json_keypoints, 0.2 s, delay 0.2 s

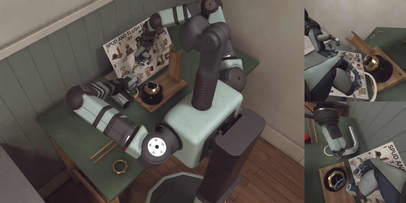R 486 -163 1023, -42 -11 -90, 81 42 -42, 8, tips 14 25 90, 15 54 92, 5 37 62, -8 33 55. L 471 -71 942, 7 -30 -95, -23 92 -31, 0, tips 15 -32 91, 16 -43 92, 6 -38 54, -8 -36 48. Base. Camera -239 533 2013, 43 -44 -79, -72 -70 0
{"right": {"points": [536.2, -149.9, 1131.3, 474.9, -169.0, 1029.0, 497.5, -157.3, 1017.1], "thumb": [14.4, 24.7, 90.4], "index": [15.1, 54.0, 92.0], "middle": [5.3, 36.7, 62.4], "ring": [-8.2, 33.4, 55.2]}, "left": {"points": [463.2, -35.6, 1056.7, 468.8, -62.3, 939.4, 473.4, -80.7, 945.5], "thumb": [14.7, -31.7, 90.6], "index": [16.0, -42.7, 91.9], "middle": [5.7, -37.5, 54.0], "ring": [-8.2, -35.9, 48.2]}, "base": [0.0, 0.0, 0.000]}

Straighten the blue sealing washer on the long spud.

{"right": {"points": [528.1, -187.1, 1095.6, 464.2, -171.4, 994.3, 489.3, -174.7, 981.8], "thumb": [14.5, 24.7, 91.2], "index": [15.1, 54.1, 91.9], "middle": [5.3, 36.2, 62.3], "ring": [-8.2, 33.4, 55.3]}, "left": {"points": [484.6, 29.5, 1065.8, 483.8, 29.6, 945.4, 489.9, 10.6, 947.0], "thumb": [17.8, -48.8, 79.4], "index": [20.1, -26.8, 78.9], "middle": [5.7, -37.7, 52.9], "ring": [-8.2, -36.4, 46.7]}, "base": [-0.1, -0.1, 0.000]}
